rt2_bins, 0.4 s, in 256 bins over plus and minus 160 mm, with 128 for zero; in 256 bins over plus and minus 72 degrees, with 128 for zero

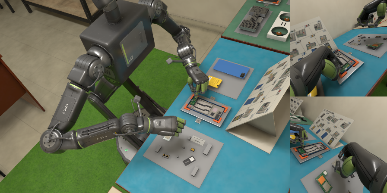R 406 -180 101, 19 45 -87, 84 38 38, 5, tips 17 33 106, 18 62 108, 6 43 74, -10 40 66, -22 39 59. L 378 28 44, 21 -45 -87, -87 32 -38, 0, tips 21 -44 80, 17 -47 124, 6 -44 74, -10 -40 66, -22 -39 59. Base. Camera 750 -620 1010, -47 43 -77, 81 56 -18

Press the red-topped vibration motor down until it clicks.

0 128 128 128 128 128 128 243 128 128 128 128 128 128 128 128 128 128 128 128 128 128 128 120 99 123 129 128 128 255 128 128 128 128 128 128 128 128 128 128 128 128 128 128 128 128 128 128
